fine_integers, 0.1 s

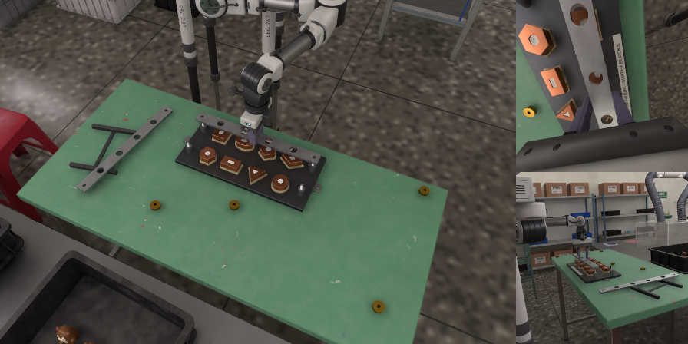R 591 202 83, 0 -1 -100, -97 24 0, 35. Base. Camera 1381 355 1023, -57 -11 -81, -19 98 0
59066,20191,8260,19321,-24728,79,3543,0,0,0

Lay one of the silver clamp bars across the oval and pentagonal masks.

59080,20140,7982,19333,-24754,20,150,1,-4,2
